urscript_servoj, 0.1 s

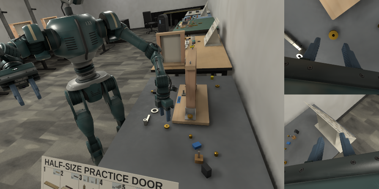R joints 67 76 -61 124 50 -59 50, 524 -309 1166, 81 7 -58, 9 -100 0, 38. L joints 51 28 -68 65 59 -78 115, 526 212 819, 0 -1 -100, 99 -15 0, 53. Torso joints 495. Base. Camera 1123 -246 1378, -77 43 -48, 55 82 -14
servoj([1.1684, 1.3306, -1.0646, 2.1684, 0.8767, -1.0256, 0.8659]) # right
rq_move(167) # right
servoj([0.8957, 0.4960, -1.1802, 1.1376, 1.0334, -1.3546, 1.9990]) # left
rq_move(131) # left
set_torso([0.495])
set_base([0.000, 0.000, 0.0000])

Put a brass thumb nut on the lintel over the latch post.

servoj([0.8907, 0.4854, -1.1808, 1.1136, 1.0299, -1.3415, 1.9888]) # left
set_base([0.000, 0.000, -0.0001])
